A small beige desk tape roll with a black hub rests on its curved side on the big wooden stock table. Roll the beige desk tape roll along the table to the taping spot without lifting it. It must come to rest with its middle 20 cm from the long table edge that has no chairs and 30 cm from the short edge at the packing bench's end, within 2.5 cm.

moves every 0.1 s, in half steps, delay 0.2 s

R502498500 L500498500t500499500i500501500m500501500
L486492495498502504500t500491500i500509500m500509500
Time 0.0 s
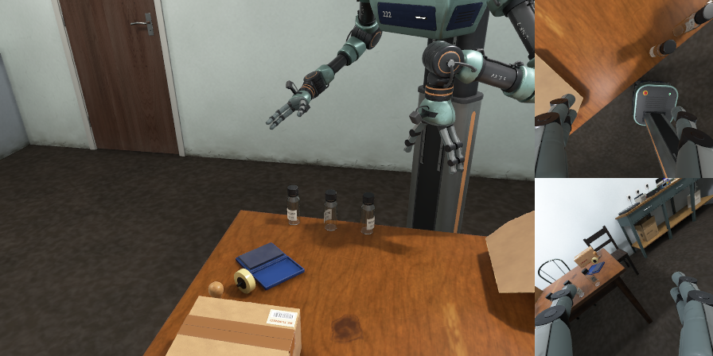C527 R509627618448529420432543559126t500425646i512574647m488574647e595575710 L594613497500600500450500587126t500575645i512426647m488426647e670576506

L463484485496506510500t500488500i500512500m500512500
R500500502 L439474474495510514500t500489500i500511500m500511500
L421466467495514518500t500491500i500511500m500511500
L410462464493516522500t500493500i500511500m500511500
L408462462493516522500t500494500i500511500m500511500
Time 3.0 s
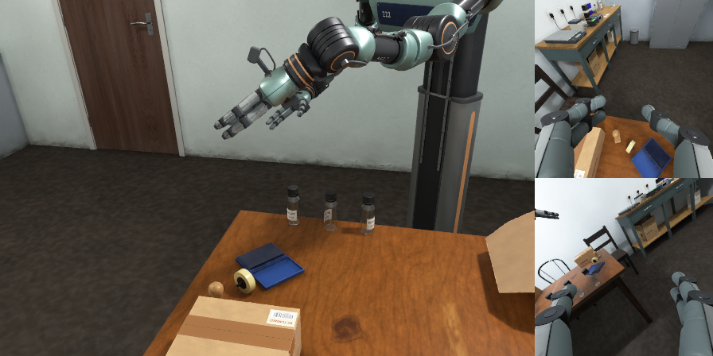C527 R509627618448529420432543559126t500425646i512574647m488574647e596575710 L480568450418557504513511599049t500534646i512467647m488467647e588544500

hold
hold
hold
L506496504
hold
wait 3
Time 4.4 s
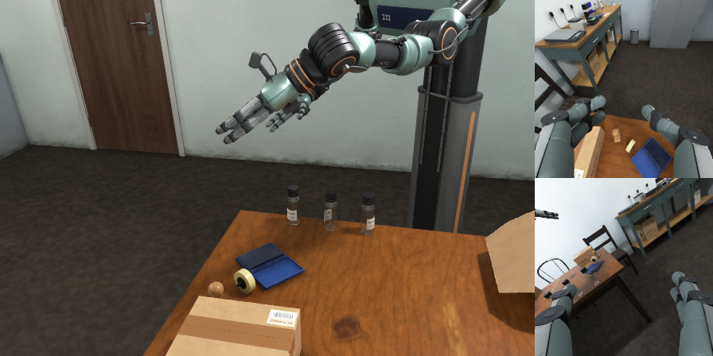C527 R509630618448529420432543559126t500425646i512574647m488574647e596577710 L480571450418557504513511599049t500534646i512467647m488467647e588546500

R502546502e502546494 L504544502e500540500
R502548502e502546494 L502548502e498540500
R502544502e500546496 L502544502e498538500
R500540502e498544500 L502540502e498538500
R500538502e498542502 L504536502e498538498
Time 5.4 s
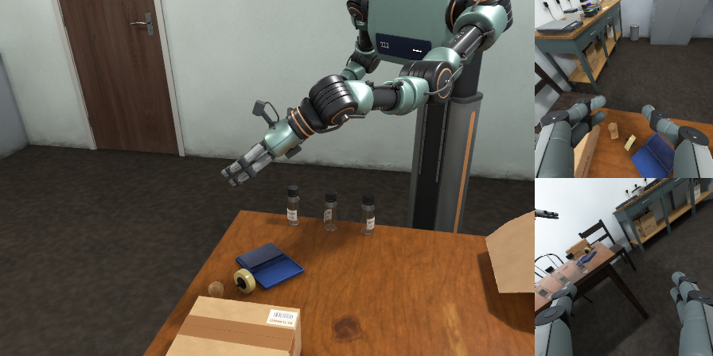C527 R509653618448529420432543559126t500425646i512574647m488574647e596599709 L481594450418557504513511599049t500534646i512467647m488467647e588568500

R502538502e498540500 L502538502e498538500
R502540502e498542500 L502538502e498538500
R502540502e500544498 L502538502e498538500
R502542502e500544498 L504540502e500540500
R500540500e498542498 L504540502e500538500
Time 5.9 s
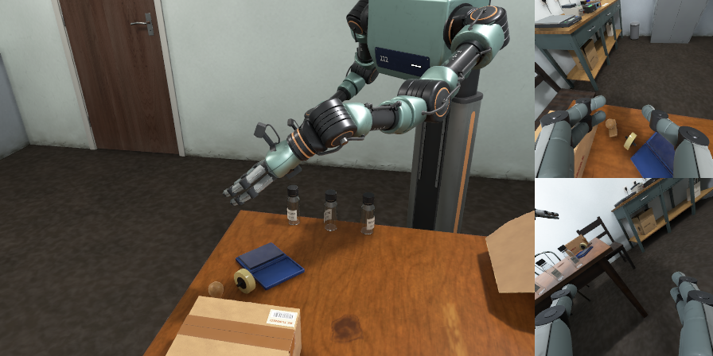C527 R509663618448529419432543559126t500425646i512574647m488574647e596610709 L480604450418557504513511599049t500534646i512467647m488467647e588578500

R500534500e498538502 L502534500e498534498
R502538502e498540500 L502538502e498536500
R502540502e500540500 L502538502e498538500
R502538502e500542500 L502538502e498538500
R502538500e498542500 L502536500e498536500
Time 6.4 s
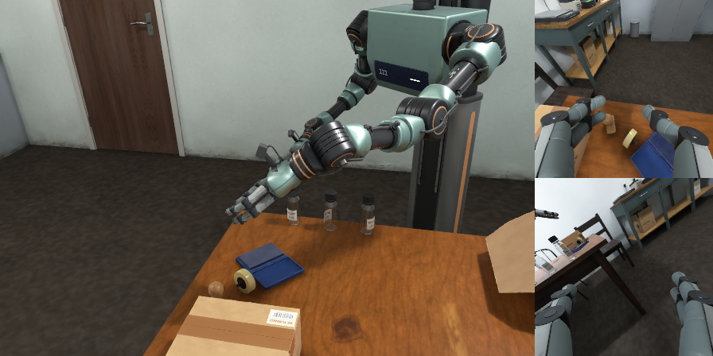C527 R509674619448529420432543559126t500425646i512574647m488574647e596621709 L481616450418557504513511599049t500534646i512467647m488467647e588589500

R502542502e500544500 L504542502e500540500
R500540502e498542500 L502538502e500540500
R500538502e498542500 L502536502e498538500
R502538500e498542500 L502536502e498536500
R502536500e500540500 L502538502e498538500
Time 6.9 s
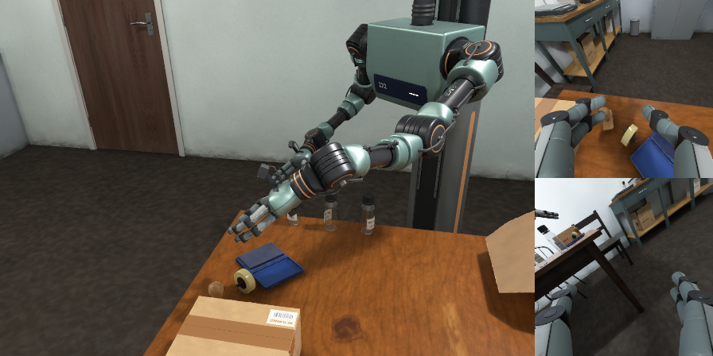C527 R509685619448529420432543559126t500425646i512574647m488574647e596632709 L480626450418557504513511599049t500534646i512467647m488467647e588600500

R502538502e500542500 L502538500e498538500
R502540502e498542500 L502538500e498538500
R502544502e500544498 L504542502e500540500
R500538500e498542500 L504538502e500538500
R500536500e498540500 L502536500e498536500
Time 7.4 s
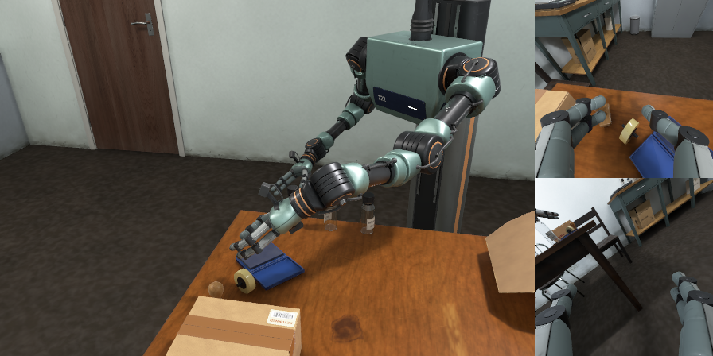C527 R509696618448529419432543559126t500425646i512574647m488574647e596643709 L480637450418557504513511599049t500534646i512467647m488467647e588611500

R502534502e498538504 L502532500e498536498
R502530502e496536508 L502530502e498538498
R500520500e496528506 L502518502e498528498
R502514500e498518502 L502512502e498514500
R502506502
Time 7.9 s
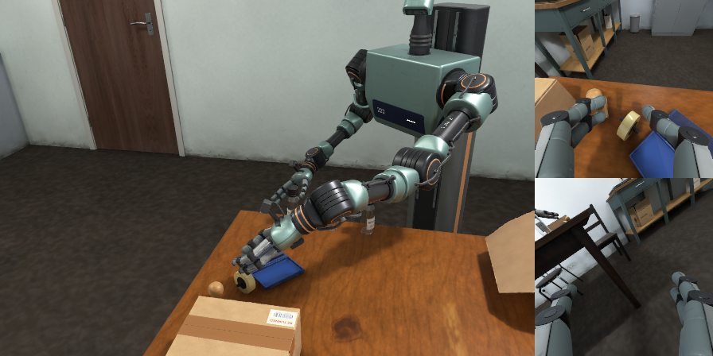C527 R509705618448529420432543559126t500425646i512574647m488574647e596653710 L481647450418557504513511599049t500534646i512467647m488467647e588622500

hold
hold
hold
L500514506496506498500
L496530510494512498500
L496542510
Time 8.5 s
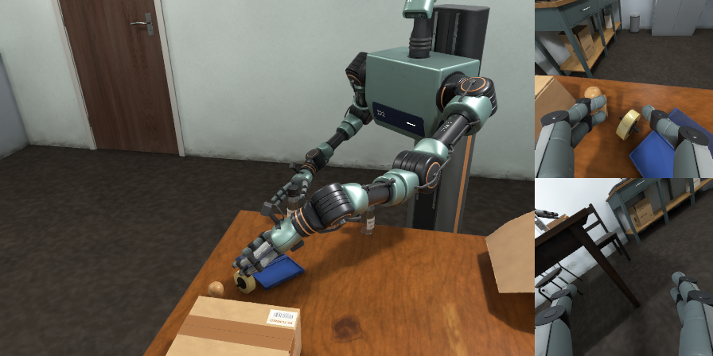C527 R509707619448529420432543559126t500425646i512574647m488574647e595655710 L481648450418557504513511599049t500534646i512467647m488467647e588624500

L498548506
L500546502
L502538502t500495500i500504500m500504500
L502526502i500505500m500505500
L502518502t500495500i500505500m500505500
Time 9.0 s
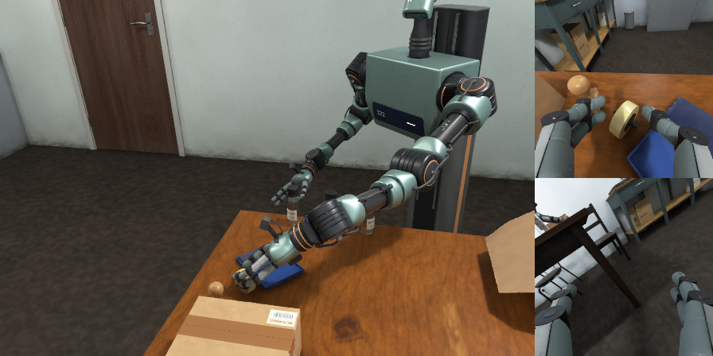C527 R509707618448529420432543559126t500425646i512574647m488574647e595655710 L479659451419558507518514597049t500534646i512467647m488467647e586622500

L502506502t500495500i500505500m500505500
L502502502t500498500i500501500m500501500
L502500502t500495498i500503499m500503499
L502498502t500498500i500503500m500503500
Lt500497500i500502500m500502500
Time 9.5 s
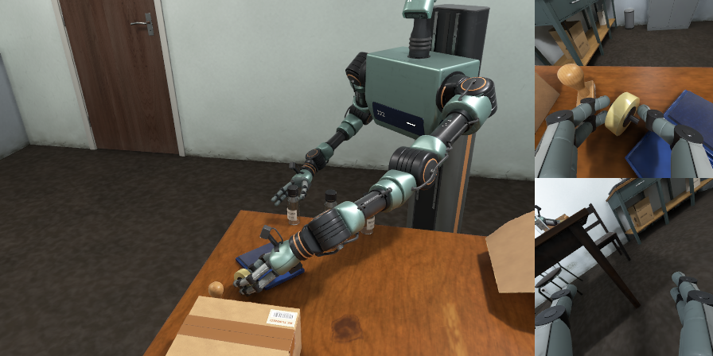C527 R509707619448529420432543559126t500425646i512574647m488574647e595655710 L479663451419558507518514597036t500527646i512473647m488473647e586621500

Lt500497500i500502500m500502500
Lt500501500i500501500m500501500
hold
hold
hold
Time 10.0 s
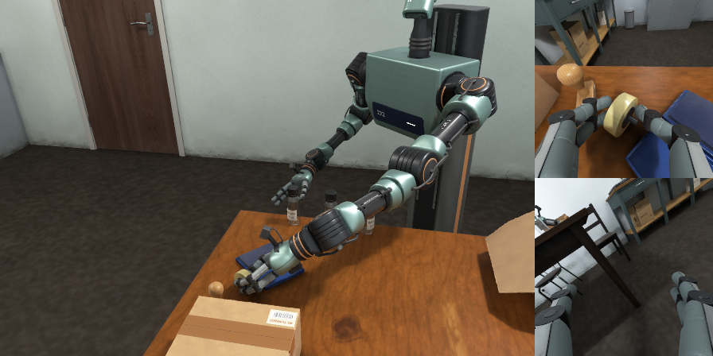C527 R509707619448529420432543559126t500425646i512574647m488574647e595655710 L479663451419558507518514597030t500523645i512476646m488476646e586621500

hold
hold
hold
hold
hold
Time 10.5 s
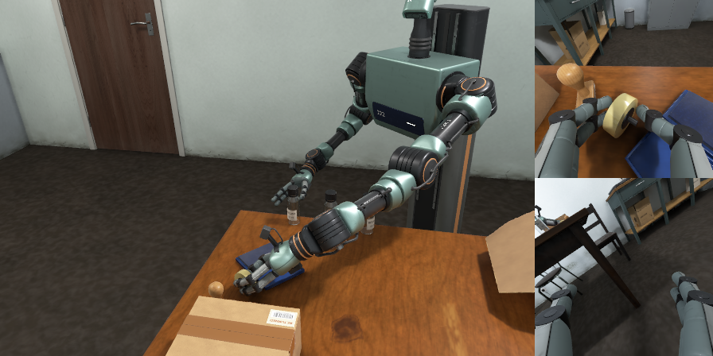C527 R509707619448529420432543559126t500425646i512574647m488574647e595655710 L479663451419558507518514597032t500526645i512476646m488476646e586621500

hold
hold
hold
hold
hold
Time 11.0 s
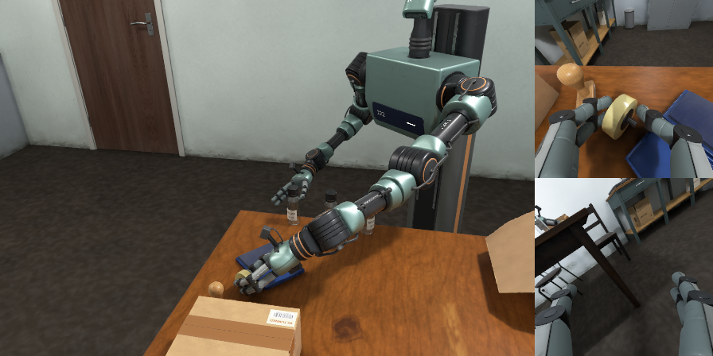C527 R509707619448529420432543559126t500425646i512574647m488574647e595655710 L479663451419558507518514597032t500526645i512476646m488476646e586621500

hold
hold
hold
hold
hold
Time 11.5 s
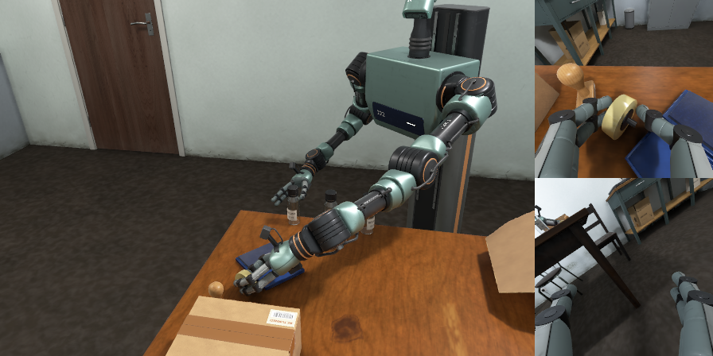C527 R509707619448529420432543559126t500425646i512574647m488574647e595655710 L479663451419558507518514597032t500526645i512476646m488476646e586621500

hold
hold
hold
L504498500
L512496494
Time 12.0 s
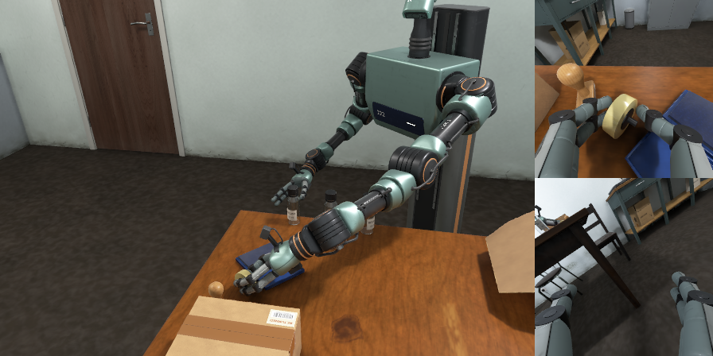C527 R509707619448529420432543559126t500425646i512574647m488574647e595655710 L479663451419558507518514597032t500526645i512476646m488476646e586621500

L523496483500500498500
L537496471
L541496464498500496500
L533496471496496490500
L521496485491490484500
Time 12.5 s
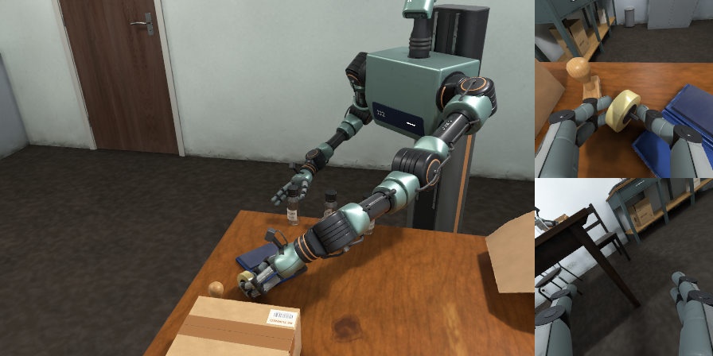C527 R509707619448529419432543559126t500425646i512574647m488574647e595655710 L483663448419559507518513597032t500526645i512476646m488476646e588622499

L512496494489482478500
L510496498489478474500
L508492498491474474500
L508494498491474472500
L508496496493472474500
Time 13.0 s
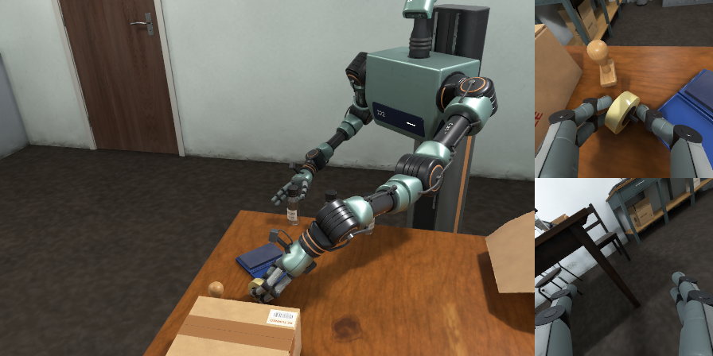C527 R509707619448529420432543559126t500425646i512574647m488574647e595655710 L489663443429571494510518598032t500526645i512476646m488476646e589626500

L508496498495470478500
L512498498497466482500
L512496498497462486500
L514496499500462490500
L514498501500462492500
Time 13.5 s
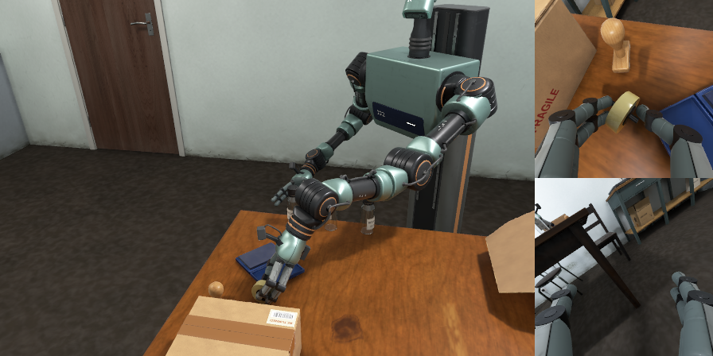C527 R509707618448529420432543559126t500425646i512574647m488574647e595655710 L491663441450583474488523596032t500526645i512476646m488476646e583623505

L514496501500462494500
L514498501500462496500
L516498501500462498500
L516498503500460500500
L516498503500462502500
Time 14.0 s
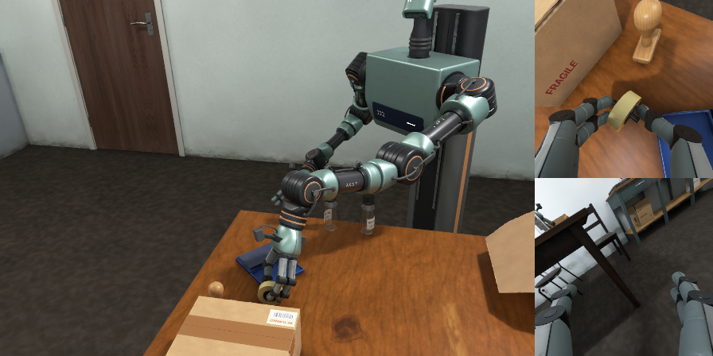C527 R509707619448529420432543559126t500425646i512574647m488574647e595655710 L495663440468585459457525587032t500526645i512476646m488476646e579621509

L514498505498462504500
L514498505496462504500
L514498507496462504500
L512498508496468504500
L512498506496474504500
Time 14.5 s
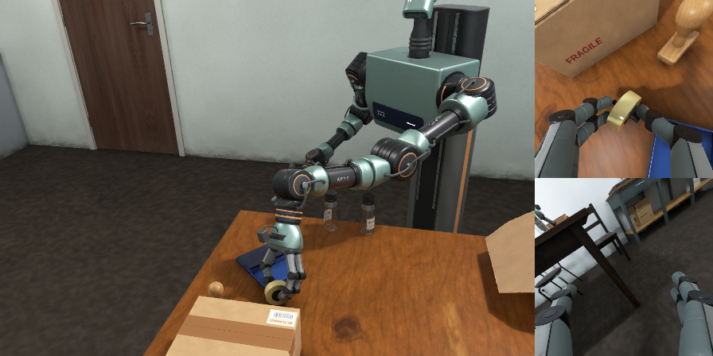C527 R509707619448529420432543559126t500425646i512574647m488574647e595655710 L499663441483584449429525566032t500526645i512476646m488476646e577620512

L508498504498484502500
hold
hold
hold
L500498500500504500500
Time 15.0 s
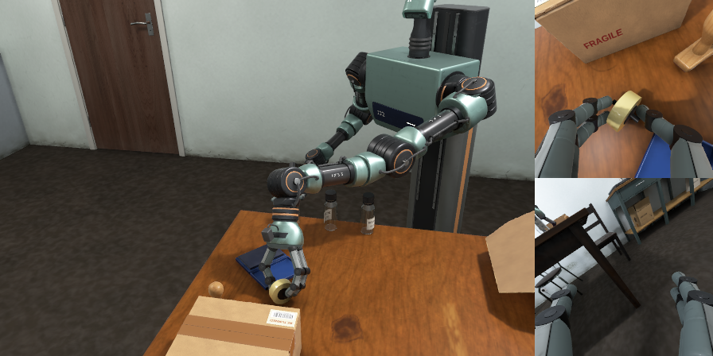C527 R509707619448529420432543559126t500425646i512574647m488574647e595655710 L501663442491583445417524550032t500526645i512476646m488476646e575619514

L498498498500508500500t500502500i500497500m500497500
L500498498500508500500
Lt500504500i500495500m500495500
L502498500500502500500t500504500
L500496500500502500500t500504500i500496500m500496500
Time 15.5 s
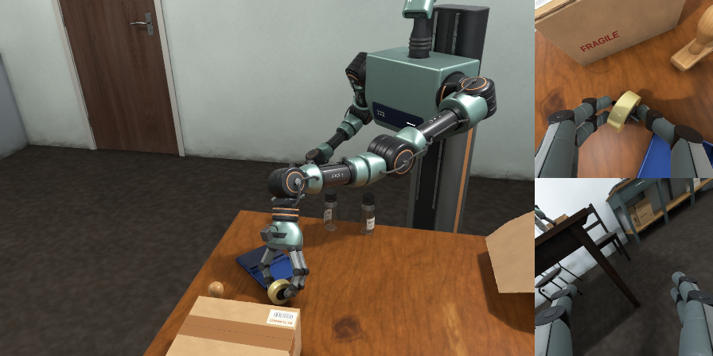C527 R509707619448529420432543559126t500425646i512574647m488574647e595655710 L500663442489583445419525554035t500527645i512474646m488474646e575619514

L502494500t500506500i500494500m500494500
L502492502500502502500t500504500i500496500m500496500
L502492502t500509500i500491500m500491500
L502490500
hold
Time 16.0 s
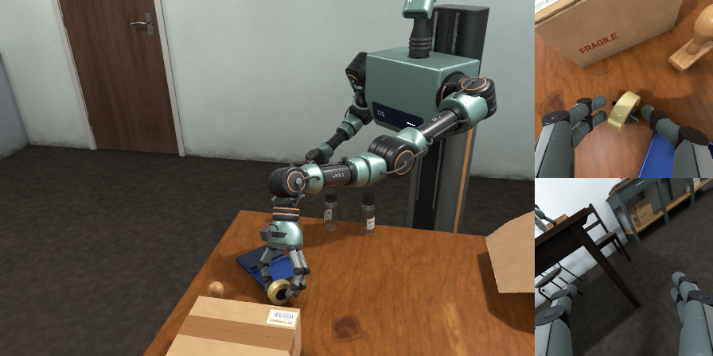C527 R509707619448529419432543559126t500425646i512574647m488574647e595655710 L500662442487583446420524555048t500533645i512468646m488468646e575620514

hold
hold
hold
R502496500
R502490500e500494500 L504490502e498488500
R502478500e500480500 L504476502e498474500
